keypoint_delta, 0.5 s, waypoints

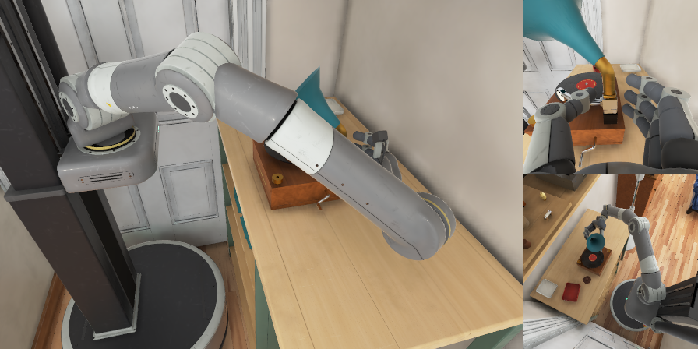R 190 407 605, -19 16 97, 98 4 18, 48, tips 0 -37 176, 30 34 178, 0 34 178, -30 34 178. Base. Camera 550, 0 62 78, 100 -1 0

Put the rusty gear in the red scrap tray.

R506495467505500501496499500t500500500i500500500m500500500r500500500 B500500500
